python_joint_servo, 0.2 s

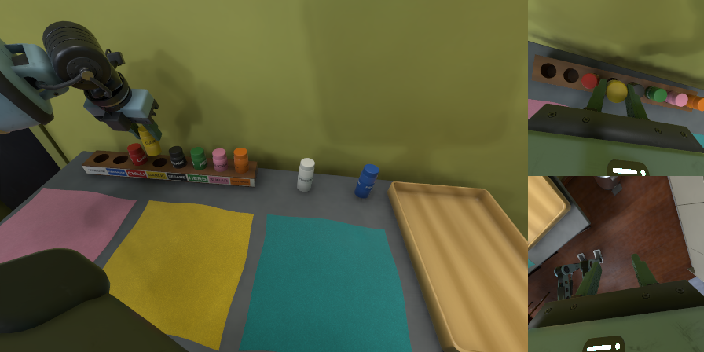R joints 113 88 -58 123 -77 109 -143, 366 -435 159, 0 0 -100, -1 -100 0, 54. L joints 130 85 -87 114 -104 84 -129, 496 494 123, 38 16 -91, 39 -92 0, 33. Torso joints 317. Base. Head 29 43. Camera 215 40 423, 64 35 -68, 48 -88 0
right.servo_j([1.978, 1.537, -1.007, 2.140, -1.351, 1.906, -2.495])
right.gripper.move(0.054)
left.servo_j([2.274, 1.487, -1.515, 1.984, -1.820, 1.463, -2.251])
left.gripper.move(0.033)
torso.move(0.317)
base.move(0.000, 0.000, 0.000)
head.move(0.498, 0.751)

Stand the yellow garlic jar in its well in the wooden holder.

left.servo_j([2.244, 1.482, -1.529, 1.977, -1.843, 1.422, -2.244])
left.gripper.move(0.027)
